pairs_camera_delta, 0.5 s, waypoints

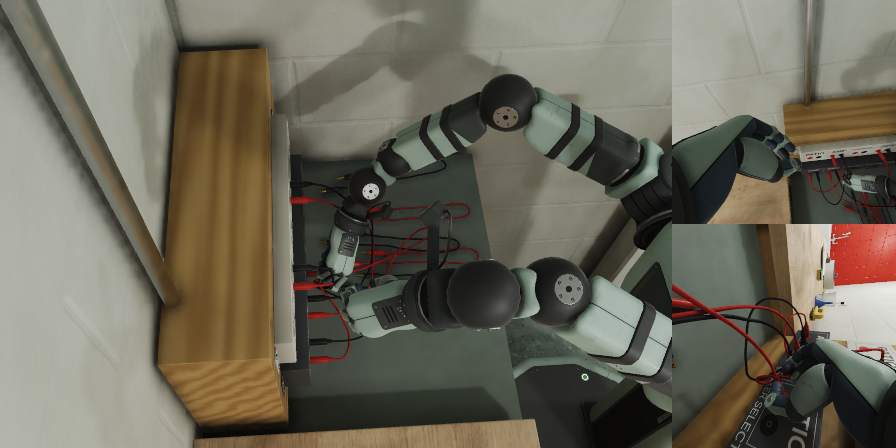R -25 97 1345, -56 44 70, 6 87 -50, 8, tips 15 25 91, 15 54 91, 6 37 59, -8 34 54. L 37 78 851, -7 -13 99, 90 -44 1, 9, tips 13 -29 105, 18 -50 105, 3 -50 105, -10 -51 102. Base. Camera 1363, -1 -50 -87

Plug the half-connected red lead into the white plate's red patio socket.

R: position x=+66 y=-42 z=+13 rotation rx=+0.0 ry=+3.6 rz=-4.2 grip=-6 thumb thumb_x=-1 thumb_y=+3 thumb_z=+0 index index_x=+1 index_y=-6 index_z=+0 middle middle_x=+0 middle_y=+0 middle_z=+3 ring ring_x=+0 ring_y=+0 ring_z=+2 | L: position x=+1 y=+1 z=-1 rotation rx=+0.1 ry=+0.0 rz=+0.0 grip=+1 thumb thumb_x=+0 thumb_y=+0 thumb_z=+0 index index_x=+0 index_y=-1 index_z=+0 middle middle_x=+0 middle_y=+0 middle_z=+0 ring ring_x=+0 ring_y=-1 ring_z=+0 | base forward=+0 left=+0 turn_left=+0.0
